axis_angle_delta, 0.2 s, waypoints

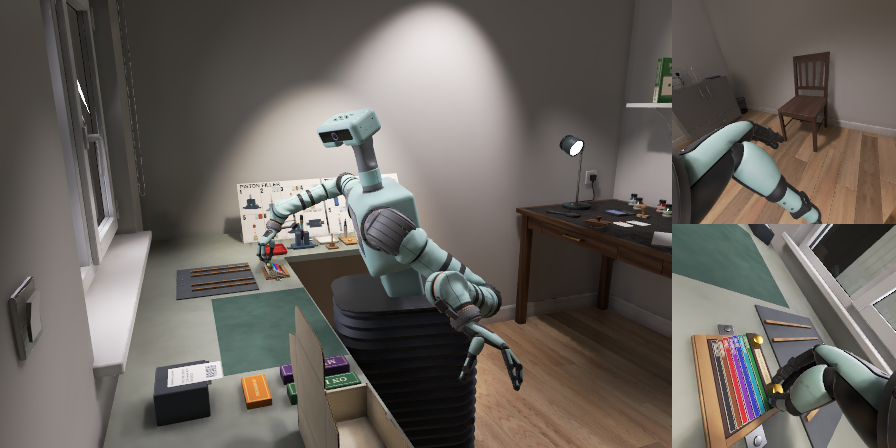R 423 -445 45, -1 -1 -100, 74 67 -1, 9, tips 12 29 105, 20 50 106, 5 51 105. L -48 628 116, 23 52 -82, 91 -42 -2, 81, tips 13 10 103, 18 -89 104, 3 -90 105. Base. Camera 316 1463 649, -9 -97 -24, -100 9 -2

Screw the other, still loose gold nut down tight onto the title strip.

right position: 0.1 0.0 -0.1; rotation: -0.02 -0.03 -1.00 17.7; gripper: 0.0; thumb: 0.2 1.1 -0.4; index: -0.2 -0.6 -0.2; middle: 0.0 -0.5 -0.2
left position: 0.0 0.0 0.0; thumb: 0.0 0.0 0.0; index: 0.0 0.0 0.0; middle: 0.0 0.0 0.0
base: 0.0 0.0 0.0
